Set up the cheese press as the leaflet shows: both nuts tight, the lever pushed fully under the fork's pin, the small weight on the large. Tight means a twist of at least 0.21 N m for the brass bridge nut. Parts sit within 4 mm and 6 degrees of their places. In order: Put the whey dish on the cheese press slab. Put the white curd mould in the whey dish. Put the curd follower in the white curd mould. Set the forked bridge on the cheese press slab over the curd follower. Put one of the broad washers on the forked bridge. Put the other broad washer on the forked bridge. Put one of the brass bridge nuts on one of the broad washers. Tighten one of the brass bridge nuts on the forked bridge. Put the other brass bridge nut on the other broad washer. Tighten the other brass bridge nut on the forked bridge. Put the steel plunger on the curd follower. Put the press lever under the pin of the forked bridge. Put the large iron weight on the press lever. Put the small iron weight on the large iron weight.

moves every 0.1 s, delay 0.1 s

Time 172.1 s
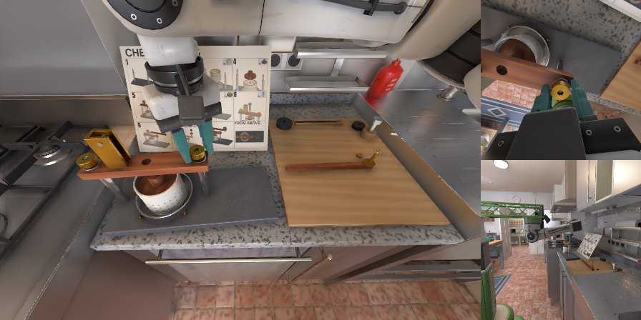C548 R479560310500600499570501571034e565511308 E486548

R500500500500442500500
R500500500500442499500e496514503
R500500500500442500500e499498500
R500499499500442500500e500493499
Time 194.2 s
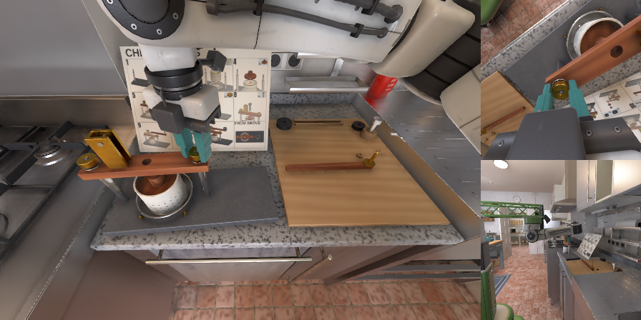C548 R479561310500600500406500533027e564516309 E486548

R501500500500526500500
R501500500500547500490e501488498
R501500500500558500500
R501500500500560500500e501485497
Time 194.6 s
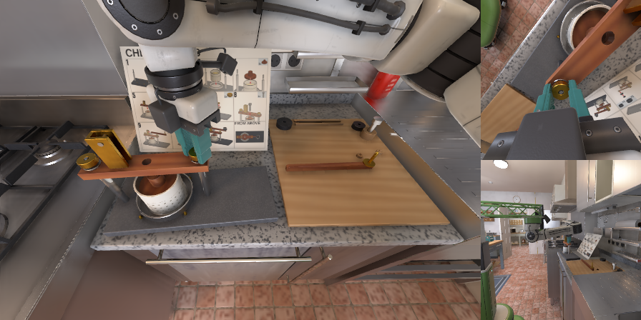C548 R479561310500600500430500571027e564513308 E486548

R501500500500559500500
R500500500500559500500e501484496
R500500500500559500500
R500500500500559500500e501483495
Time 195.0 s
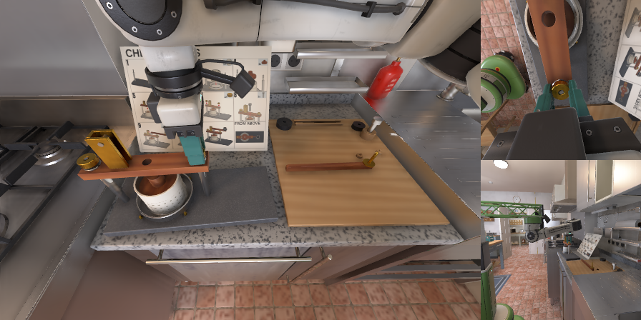C548 R479561309500600500509500600027e565506307 E486548

R500500500500559500500
R500500500500560500500e500483495
R500500501500560500500
R501500501500559500500e500481493
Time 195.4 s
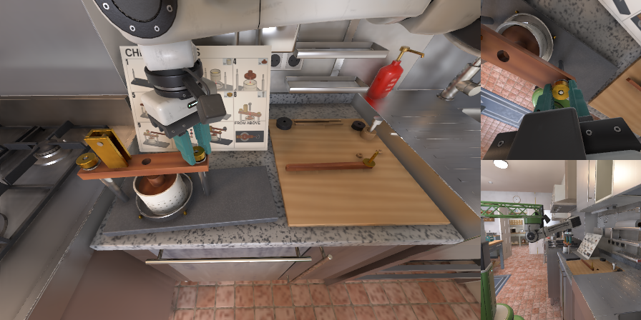C548 R479561309500600500581500558027e565500305 E486548

R501500501500559500500
R501500501500559500500e499480492
R501500501500558500500e500491497
R501500501500553500500e501498499
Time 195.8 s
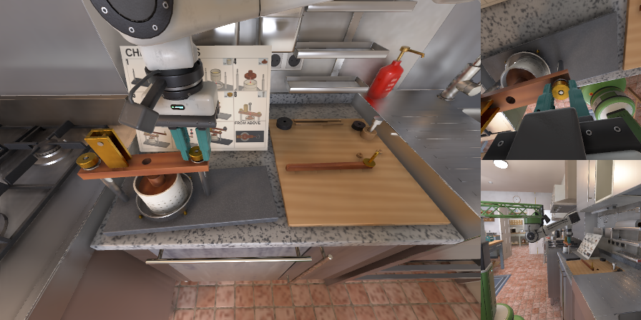C548 R479561309500600500597500477027e564493302 E486548

R501500501501534500500
R501500501501515500500
hold
hold
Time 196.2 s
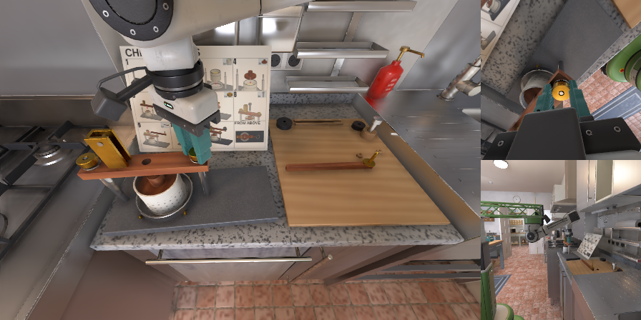C548 R479561310499600500581501441028e564492302 E486548

R501500500500501500510
R500500500500501500507
hold
hold
hold
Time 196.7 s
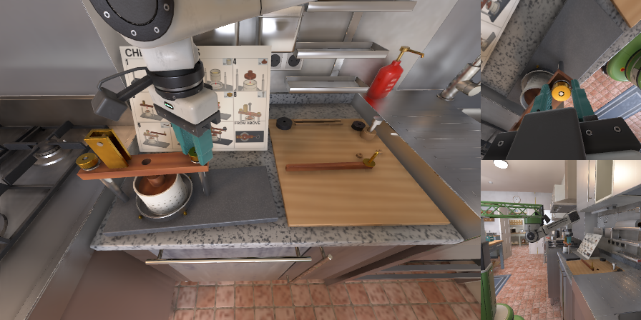C548 R479561310499600500580501440035e564492302 E486548

R500499499
hold
hold
hold
R500492500e501506503
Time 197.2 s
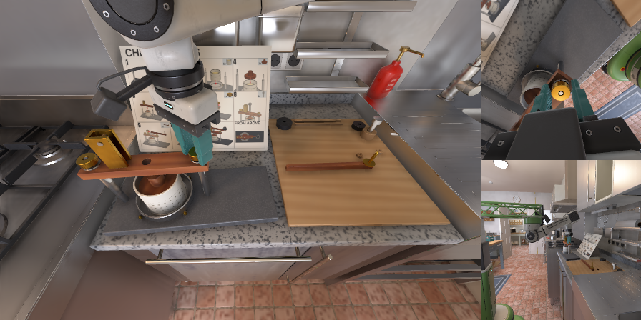C548 R479561309499600500580501440035e564492302 E486548

R501483500e503512505
R506475503e508514505
R514473506500500500507e513508501
R527481512500499500500
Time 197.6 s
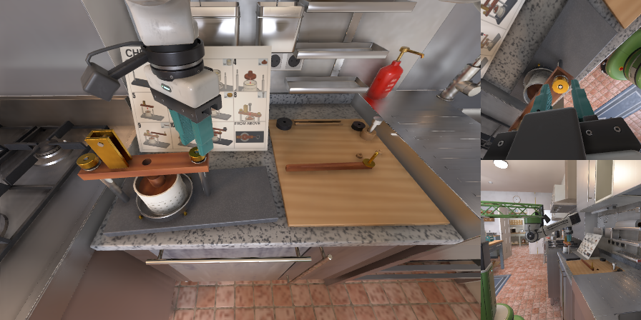C548 R482552311499600500580501440035e568497303 E486548

R538492517
R545502521500498499500
R548507521500498499500
R550509522500498500500e540510489
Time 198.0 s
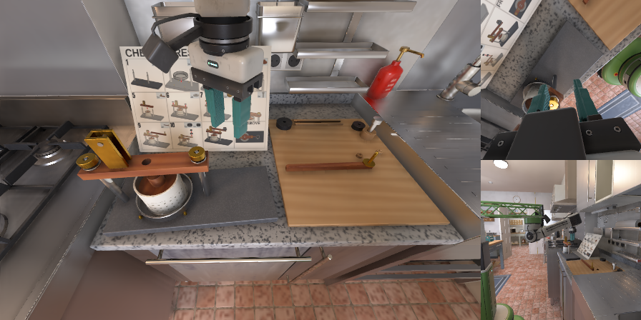C548 R499551319500600500582500442042e583500301 E486548

R550509522500498500500e540511487
R550510523500498500500e536510486
R549510523500498500500
R550509522500498499500
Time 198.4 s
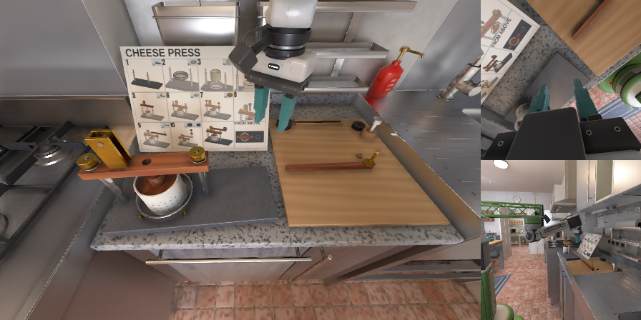C548 R520556329499600500583501445042e599505295 E486548

R550509522500498499500
R549510522
R549509523500498500500e524511485
R549509522e521508485
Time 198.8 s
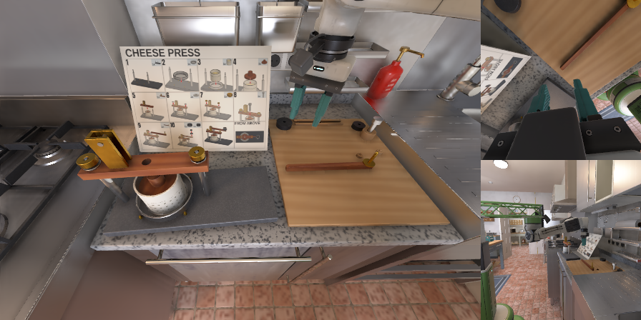C548 R541560339499600500585500447042e611510289 E486548

R550509522500498500500e519509486
R549510522e516510488
R550509523501498499500
R550509523501498499500
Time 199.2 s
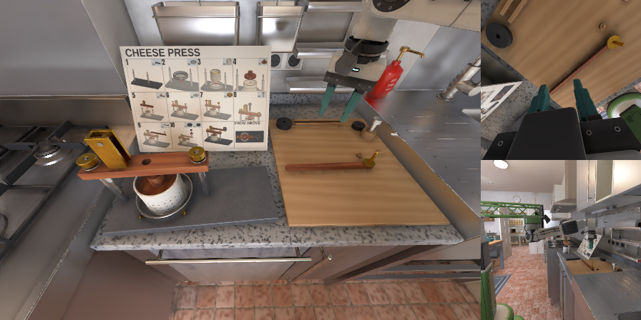C548 R562564349499600500586500450042e618514284 E486548

R549509522500498499500
R549510522500498500500e507507494
R549510522500498500500
R550509523
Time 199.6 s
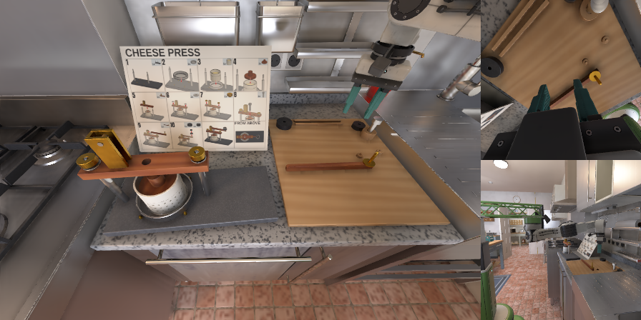C548 R583568358499600500588500452042e621518281 E486548

R548509523501498499500
R548508522501498499500e496505505
R545508520e494504506
R534506516501499500500e494503506
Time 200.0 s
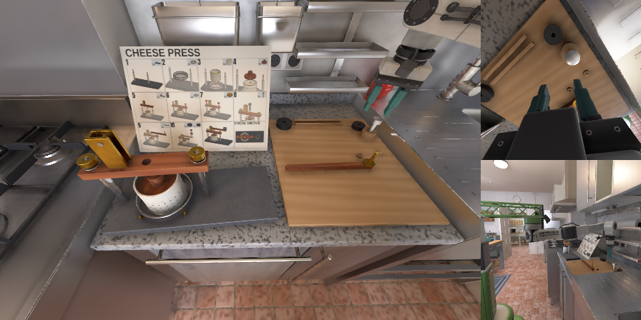C548 R604572368500600500589500454042e619521283 E486548

R521504511
R509501506500499499500
R503500502
hold
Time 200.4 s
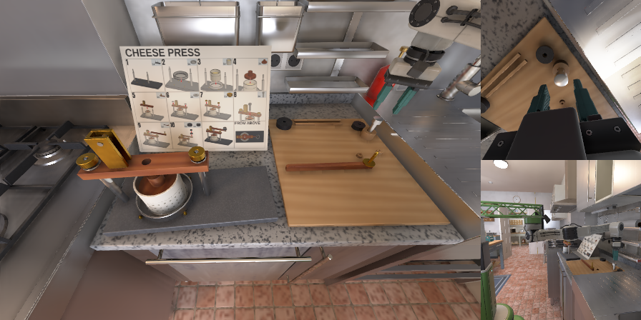C548 R609573371500600500589500455042e617522285 E486548

hold
R499505499501500500500
R499512499
R500519499
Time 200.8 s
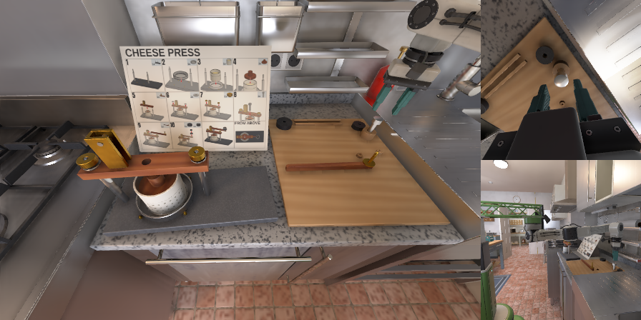C548 R609575370500600501589500455042e618523285 E486548

R500522500
R500520500
R500515500
R500508500
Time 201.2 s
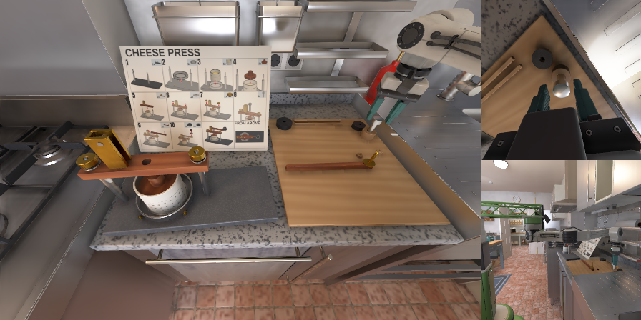C548 R609584370500600500589500455042e619528285 E486548

R500502500
hold
R500499500500500500475
hold
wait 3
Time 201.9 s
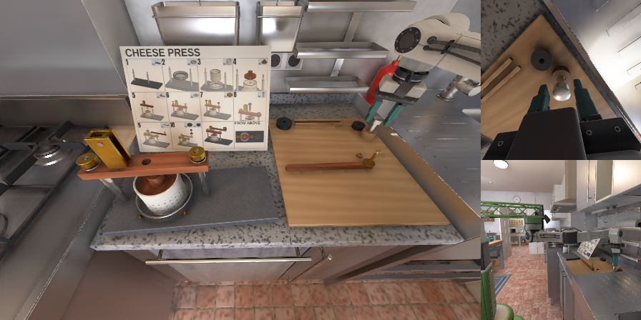C548 R609584371500600500589500455034e619529285 E486548

hold
hold
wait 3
R500492499e501493498
R500482499e500488500
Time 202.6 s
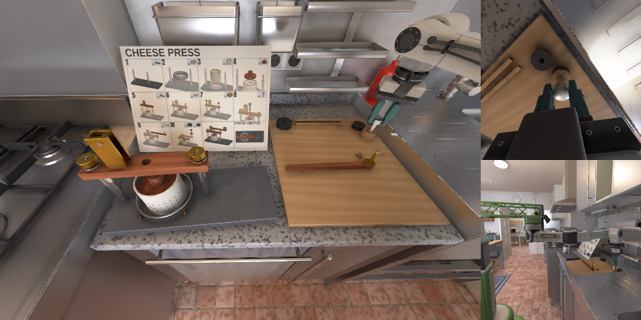C548 R609584371500600500589500455027e619528285 E486548

R499466499e499481499
R495456498500498500500e497475501
R485454494500494500500
R474461490500490500500
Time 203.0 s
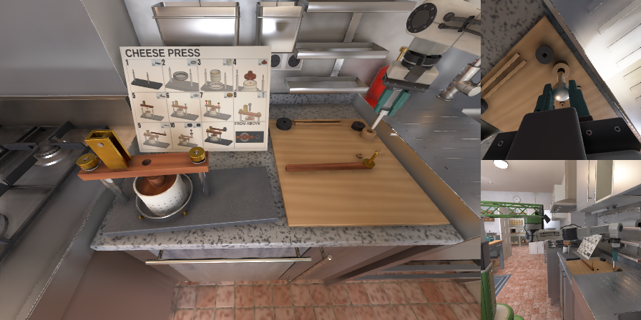C548 R608569370500600501590500457027e618519284 E486548

R463472485500486500500
R456480482500483501500e503490495
R452487481500481500500e501491497
R451489481499481500500e498491499
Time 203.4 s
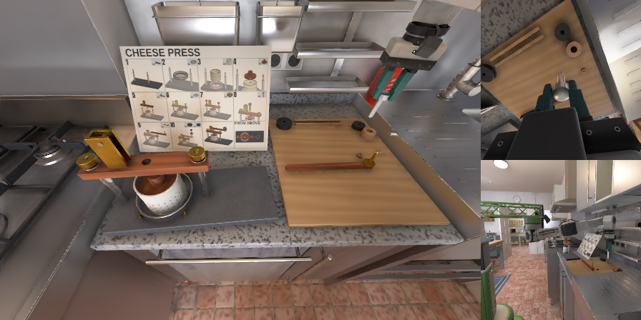C548 R592559363500600501597500477027e619514282 E486548

R451491480499481500500
R451490480499481501500
R451490481500481501500
R452490481500481500500e490492507
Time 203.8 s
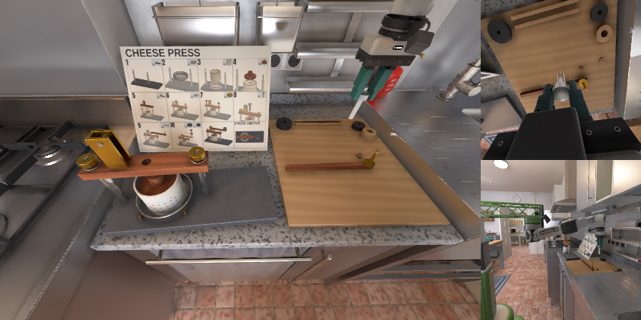C548 R571555355500600501600500505027e617512284 E486548

R452490481500481500500e487490509
R451490481500481500500
R452491481500481500500
R452490480500481500500
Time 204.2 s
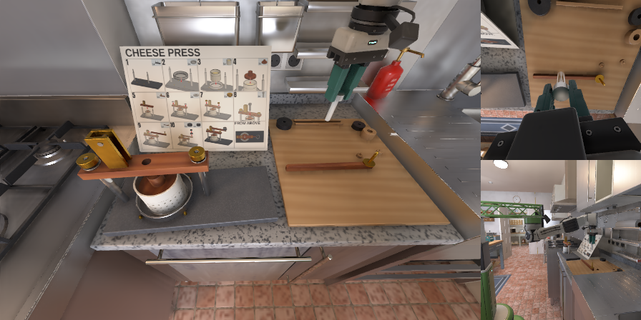C548 R551551347500600501594500533027e611509288 E486548

R452490481500481500500e479494514
R452490481500481500500e475491515
R452490481499481500500e473492515
R452490481499481500500e472494515
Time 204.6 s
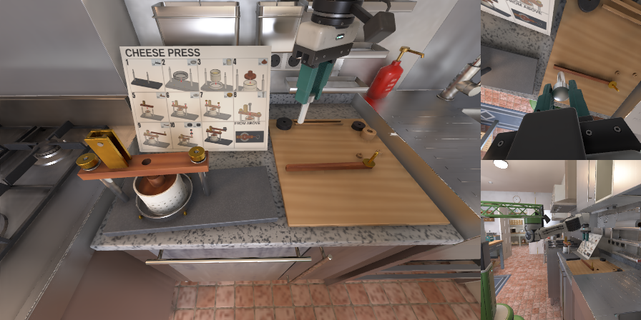C548 R530547338500600501582499558027e601506295 E486548

R452490481500481501500e469494515
R451490480500481501500e468494514
R452490480500481500500
R452490481500481500500
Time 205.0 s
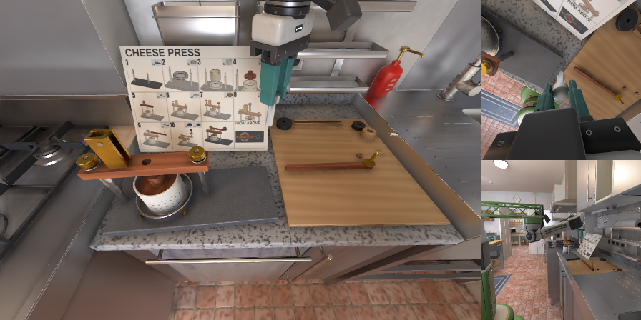C548 R510543330500600500562500578027e587504301 E486548

R452490481500481500500
R452490481500481500500e459493509
R452490481500481500500e458493507
R452490481500481500500e457494505
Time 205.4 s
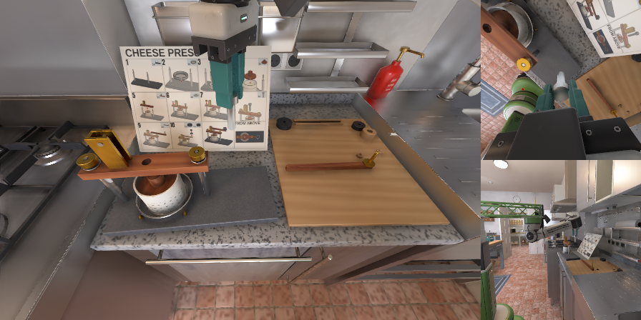C548 R490539322500600500538500593027e569501305 E486548

R452490481500481500500
R452491480500482500500
R452494481500482501500
R454499482501482501500e457500498
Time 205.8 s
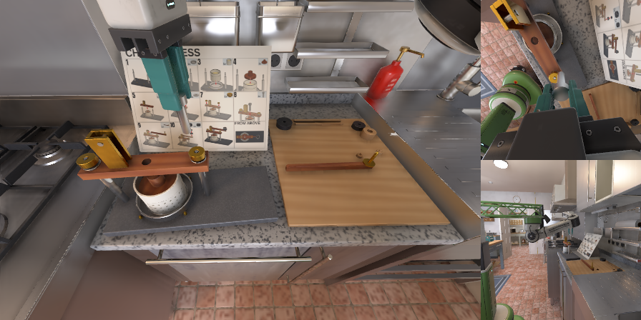C548 R469536313500600500511500599027e549501306 E486548

R463510485501485500500e466504498
R472519488500489500500e476511500
R484522494500494500500e488514502
R494518497500497501500e497512503
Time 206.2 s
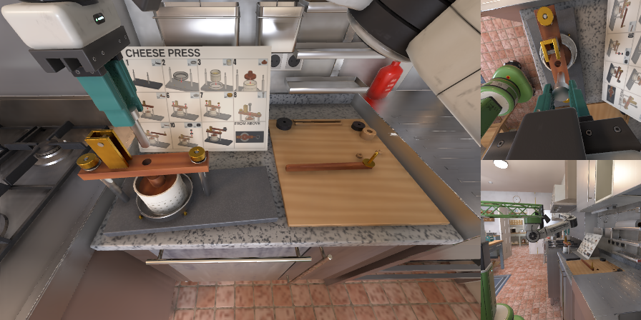C548 R455541307500600500491500600027e538504305 E486548

R499510499e501506502
hold
R500499500
hold
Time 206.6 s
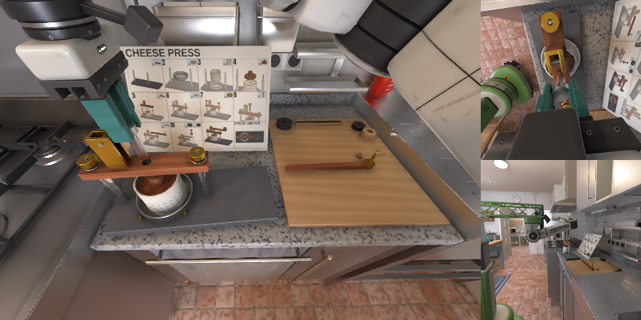C548 R454545307499600500490500599027e538506306 E486548

R501500500
R501503500
R500506500500500499500
R500509500
R500511499
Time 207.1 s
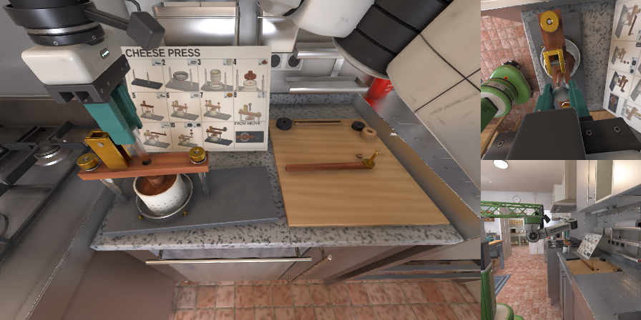C548 R454547307500600500490500599027e538508306 E486548

R501517500
R500521500
R500519500
R500514499
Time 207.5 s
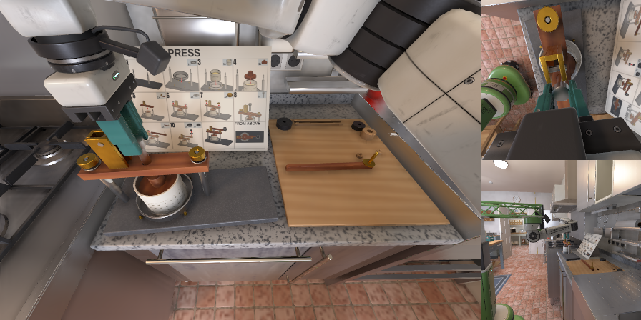C548 R454555307500600500490500599027e539512307 E486548

R500507500
hold
hold
hold
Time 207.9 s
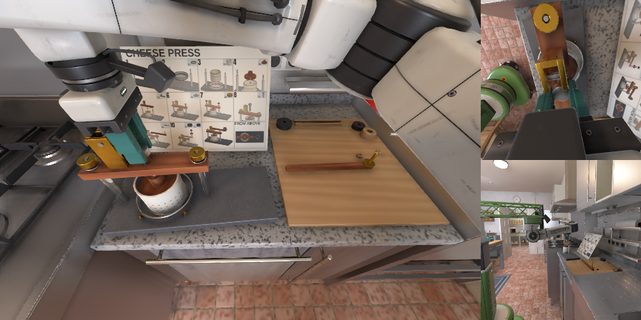C548 R454558307500600500490500599027e539514308 E486548

R500500500500500500513
hold
hold
hold
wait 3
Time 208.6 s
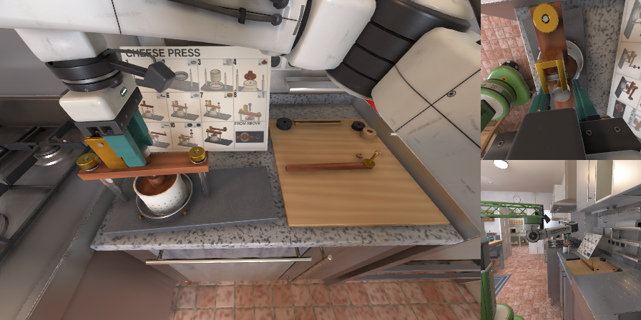C548 R454558307500600500490500599040e539514308 E486548

hold
R501492500e502493499
R503483500e503488498
R509472502e507483497
R517468504500500500490e515480497
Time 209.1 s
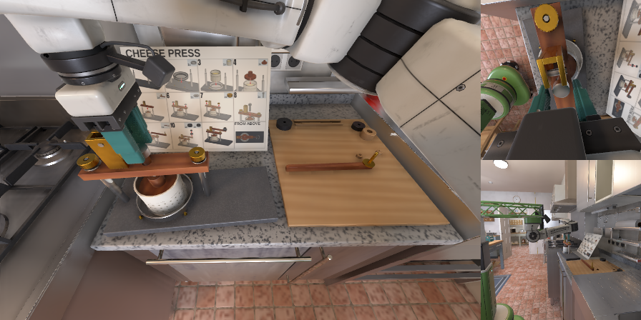C548 R455553307500600500490500599040e540509307 E486548

R530475507500501500500e531473496
R541488510e541481498
R548502512e548496500
R550512513e551507500
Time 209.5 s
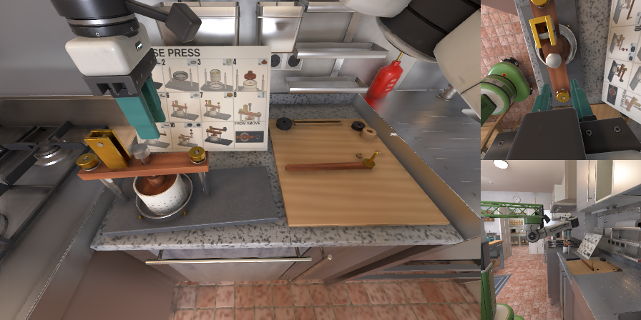C548 R469545311500600500491500600030e556503306 E486548

R551518513500501500500
R550520513
R548522512
R548523512e544516492
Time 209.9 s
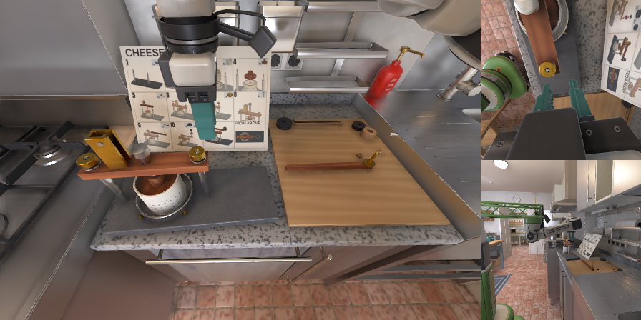C548 R490553316499600500492500600030e577509305 E486548

R548524512500501499500e544515489
R548524512e542517487
R547525512500501500500e541519485
R547525512500501500500e539519483
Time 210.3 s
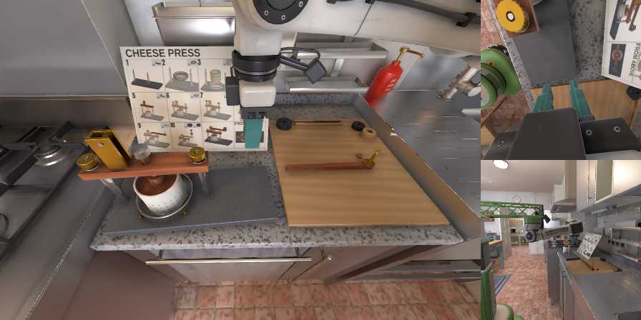C548 R510563322500600500492500600030e595517300 E486548

R547526511e538520481
R547527511e534518480
R547527512500501500500
R546526512
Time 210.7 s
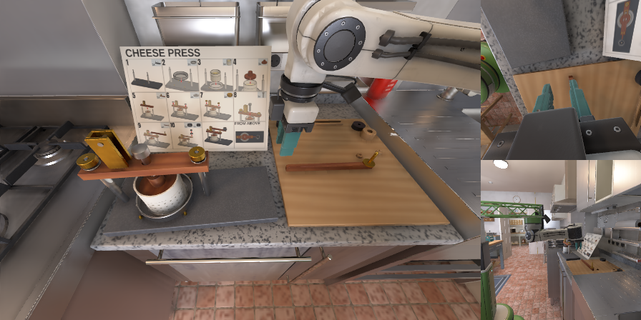C548 R530574327500600500493500600030e610525292 E486548

R545525511
R542525510500501499500
R532519508e517509486
R520512505
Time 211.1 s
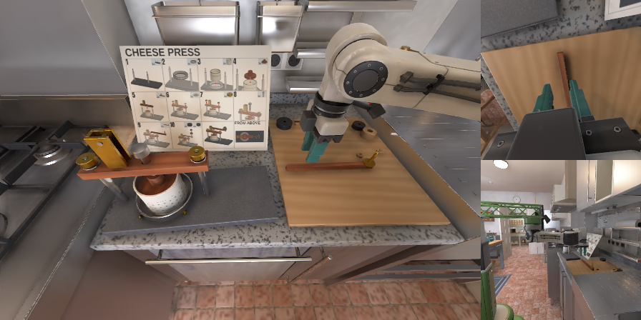C548 R548585332500600500495500600030e620532283 E486548

R510505503
hold
hold
hold
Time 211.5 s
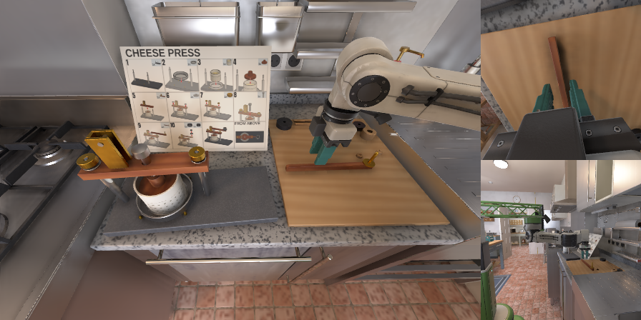C548 R552587333500600500495500600030e621532282 E486548

R499505499
R499512499
R499519499
R500522499
R500519500
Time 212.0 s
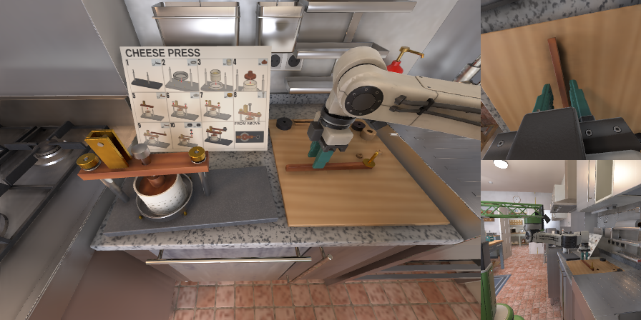C548 R551593333500600500495500600030e621537282 E486548

R500515500
R500508500
hold
hold
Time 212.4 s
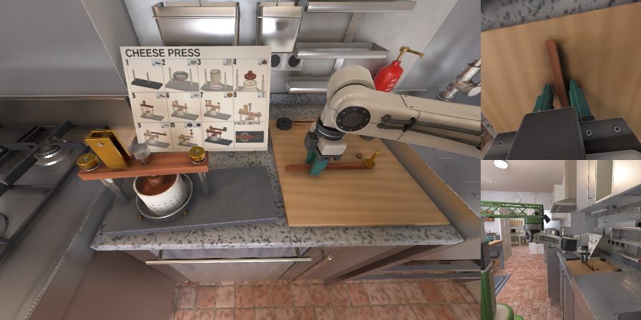C548 R551599333500600500495500600030e621540282 E486548

R500499500500500500470
hold
hold
hold
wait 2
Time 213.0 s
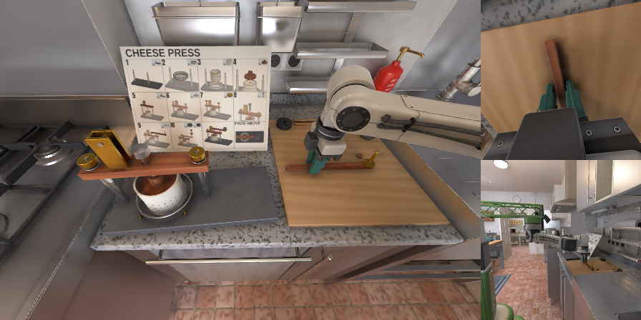C548 R551599333500600500495500600012e621540282 E486548

hold
hold
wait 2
R500492500
R499482499
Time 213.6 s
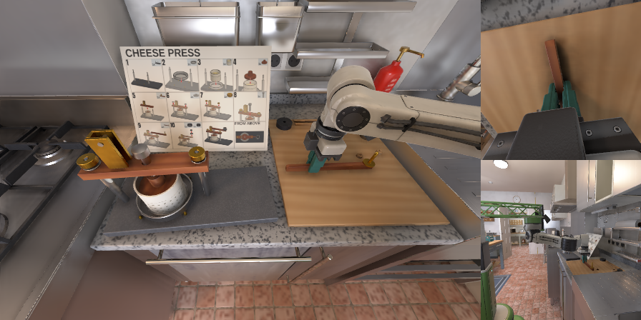C548 R551598333500600500495500600011e621539282 E486548

R495468498e498479504
R489457497e496471507
R481452495
R474453492500499499500
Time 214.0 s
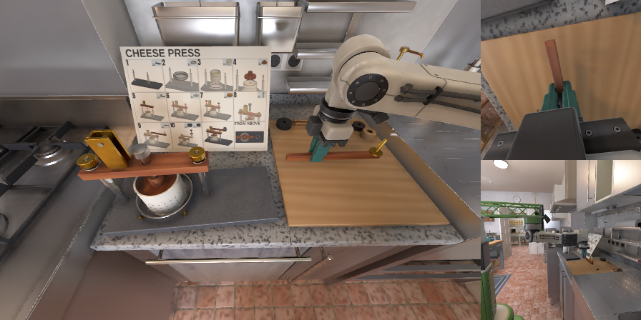C548 R547581331500600500495500600011e619528284 E486548

R467457490
R462462489500499499500e474471519
R458467488500500498500
R456471488500500498500
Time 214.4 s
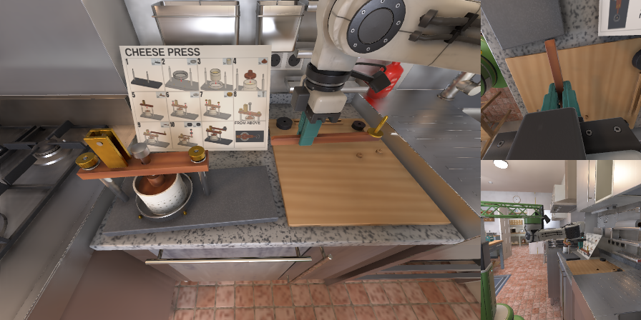C548 R532565327502600501494499600011e608517292 E486548

R454474487500499499500
R453475487500499499500e461478518
R452477486500499499500e458477516
R452478487500499499500e456479514
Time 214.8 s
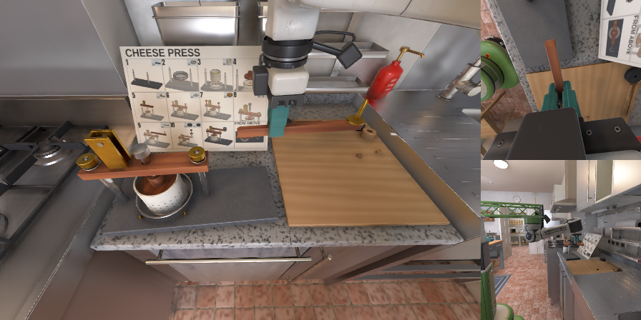C548 R512554321504600501493499600011e592508300 E486548

R452479486500499499500e454483513
R451480486500499498500e453482510
R451482486e450484508
R451483486500499498500e450486505
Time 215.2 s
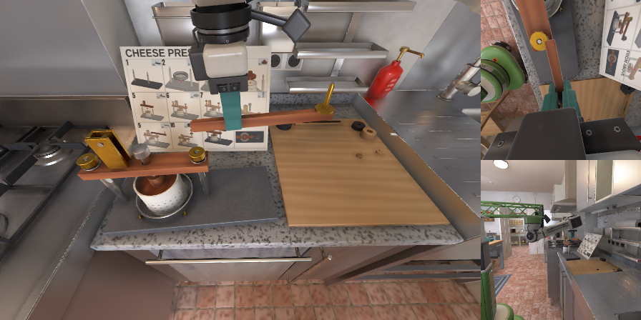C548 R491546315507600501492500600011e572501304 E486548

R451486486e450487502
R452491487500499499500
R461504489
R472516492
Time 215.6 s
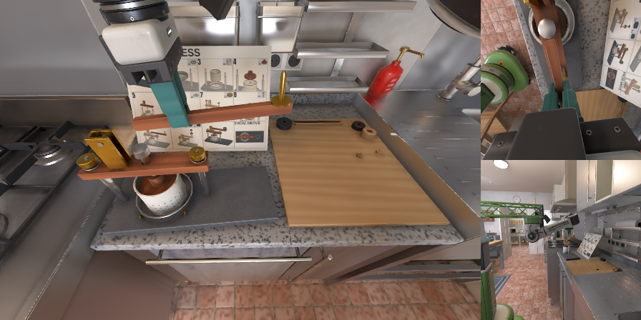C548 R472543309509600501490500600011e552498305 E486548

R485520496501500500500
R494518498
R499511499
hold
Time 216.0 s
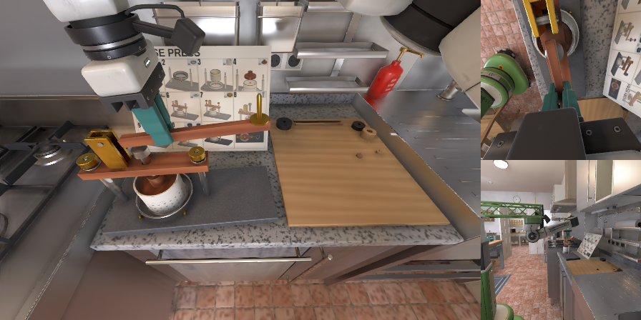C548 R468551308509600501490499600011e548502306 E486548

hold
hold
R498499500499500499500
R497499500
R496500500
